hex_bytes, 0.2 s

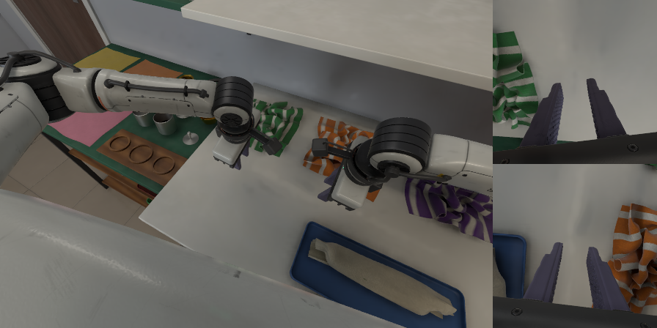R 201 461 247, 0 96 27, 47 -24 85, 34. L -16 465 344, 2 96 27, -47 25 -85, 33. Base. Head 18 55. Camera 1335, 0 82 57, 100 0 0

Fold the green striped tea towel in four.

9DC8AF8BE7C282E80ABCA6BD76688F82F7CD809BD3800800800800800
